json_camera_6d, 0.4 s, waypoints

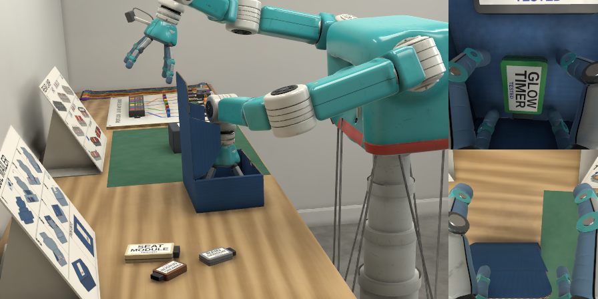R -191 -201 1748, -37 91 16, 52 6 85, 126, tips 0 -73 123, 73 0 123, 0 73 123, -72 0 123. L -6 107 1733, -1 97 25, 56 -20 80, 93, tips 0 53 123, 53 0 123, 0 -53 123, -53 0 123. Base. Camera 1372, -4 -97 -26
{"right": {"position": [-0.191, -0.201, 1.748], "rotation": [-0.771, -0.403, 0.493, 0.515, 0.061, 0.855], "gripper": 0.126, "thumb": [0.000, -0.073, 0.123], "index": [0.073, 0.000, 0.123], "middle": [0.000, 0.073, 0.123], "ring": [-0.072, 0.000, 0.123]}, "left": {"position": [-0.006, 0.107, 1.733], "rotation": [-0.826, -0.152, 0.544, 0.564, -0.202, 0.801], "gripper": 0.093, "thumb": [0.000, 0.053, 0.123], "index": [0.053, 0.000, 0.123], "middle": [0.000, -0.053, 0.123], "ring": [-0.053, 0.000, 0.123]}, "base": [0.000, 0.000, 0.000]}

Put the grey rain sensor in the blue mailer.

{"right": {"position": [-0.191, -0.201, 1.748], "rotation": [-0.771, -0.403, 0.493, 0.515, 0.061, 0.855], "gripper": 0.126, "thumb": [0.000, -0.072, 0.123], "index": [0.073, 0.000, 0.123], "middle": [0.000, 0.073, 0.123], "ring": [-0.073, 0.000, 0.123]}, "left": {"position": [0.005, 0.017, 1.714], "rotation": [-0.826, -0.152, 0.544, 0.564, -0.202, 0.801], "gripper": 0.094, "thumb": [0.000, 0.053, 0.123], "index": [0.053, 0.000, 0.123], "middle": [0.000, -0.053, 0.123], "ring": [-0.053, 0.000, 0.123]}, "base": [0.000, 0.000, 0.000]}
